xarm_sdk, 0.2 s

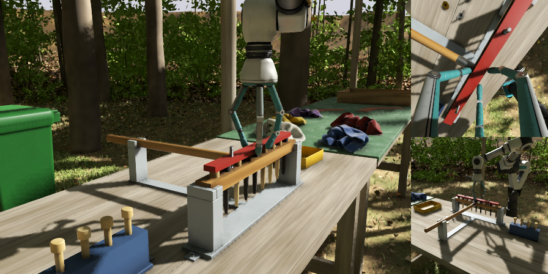R 270 -553 164, 0 0 -100, -62 78 0, 47, tips 0 -30 199, 26 15 199, -25 15 200. Base. Camera 636 206 369, -29 -93 -21, -95 30 -1
arm.set_servo_cartesian([270.2, -553.0, 164.2, -179.9, -0.1, -141.5])
arm.set_gripper_position(226)
arm.move_thumb(0.0, -29.9, 199.1)
arm.move_index(25.6, 14.7, 199.2)
arm.move_middle(-25.5, 15.0, 199.6)
base.move(0.0, 0.0, 0.0)

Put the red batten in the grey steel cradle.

arm.set_servo_cartesian([270.3, -553.4, 164.1, -179.9, -0.2, -141.5])
arm.set_gripper_position(201)
arm.move_thumb(0.0, -25.9, 199.1)
arm.move_index(21.6, 12.6, 199.2)
arm.move_middle(-21.5, 12.1, 199.6)
base.move(-0.1, -0.1, 0.0)
